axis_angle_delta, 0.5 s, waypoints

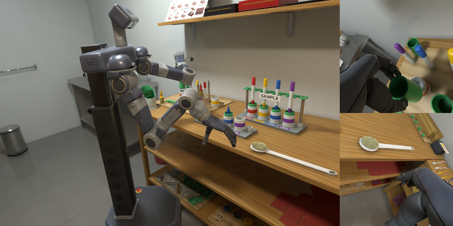R 482 -320 131, 0 0 -100, 100 0 0, 96, tips 15 -12 123, 21 106 124, 4 106 125, -13 107 122, -28 104 102. L 294 686 191, 0 0 -100, 12 -99 0, 43, tips 15 -17 125, 24 -75 125, 7 -74 125, -10 -41 57, -22 -41 51. Base. Camera 389 -1161 602, -11 93 -36, 99 8 -9

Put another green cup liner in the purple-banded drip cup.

right position: 0.0 0.0 0.0; rotation: 0.64 -0.70 0.31 0.1
left position: 9.4 -8.3 1.1; rotation: -0.01 -0.01 -1.00 12.4; gripper: 2.8; thumb: 0.2 -1.8 -0.4; index: -0.2 1.0 -0.2; middle: 0.0 0.9 -0.2; ring: 0.0 -0.1 -0.1; little: 0.0 0.0 0.0
base: 0.0 0.0 0.0
